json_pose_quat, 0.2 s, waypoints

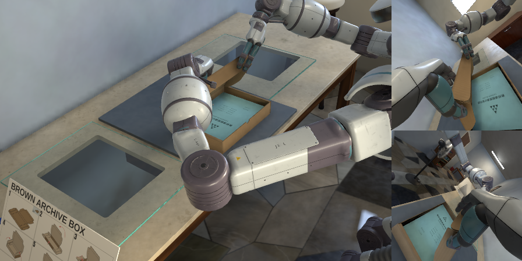R 723 -119 241, 22 35 -91, -41 88 24, 82, tips 21 6 154, 30 108 155, 6 108 154. L 754 116 248, 29 -29 -91, -25 90 -37, 77, tips 22 -6 153, 28 -105 154, 6 -103 154. Base. Camera -171 1246 1102, 53 -62 -59, -78 -63 -4
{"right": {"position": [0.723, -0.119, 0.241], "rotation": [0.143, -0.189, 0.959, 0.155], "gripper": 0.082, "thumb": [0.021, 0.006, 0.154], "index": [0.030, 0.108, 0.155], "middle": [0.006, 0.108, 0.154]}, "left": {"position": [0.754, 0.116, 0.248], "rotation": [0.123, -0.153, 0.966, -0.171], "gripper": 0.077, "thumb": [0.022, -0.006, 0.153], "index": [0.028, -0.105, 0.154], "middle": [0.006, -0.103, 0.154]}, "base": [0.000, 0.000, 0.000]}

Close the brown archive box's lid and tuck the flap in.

{"right": {"position": [0.696, -0.116, 0.214], "rotation": [0.133, -0.226, 0.955, 0.139], "gripper": 0.067, "thumb": [0.019, 0.012, 0.154], "middle": [0.005, 0.107, 0.154]}, "left": {"position": [0.727, 0.111, 0.222], "rotation": [0.143, -0.122, 0.966, -0.178], "gripper": 0.064, "thumb": [0.021, -0.011, 0.153], "index": [0.029, -0.102, 0.154], "middle": [0.006, -0.104, 0.154]}}
